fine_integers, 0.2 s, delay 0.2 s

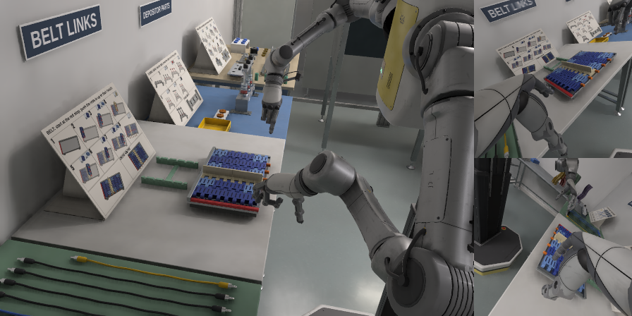R 404 -370 141, 0 0 -100, 0 100 0, 39, tips 12 13 134, 16 88 135, 7 47 80, -11 43 71. L 333 105 125, 0 -26 -97, -93 36 -10, 104, tips 9 10 133, 26 -110 135, 7 -113 135, -11 -44 71. Base. Camera 330 960 729, 13 -87 -48, -98 -18 6
40382,-36985,14143,-10,31410,38,3875,1239,1282,13399,1636,8830,13535,651,4724,7999,-1075,4348,7100,33308,10483,12527,16731,-24671,3254,10370,872,1032,13290,2555,-11049,13550,722,-11274,13531,-1086,-4359,7108,0,0,0

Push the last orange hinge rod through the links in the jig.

done
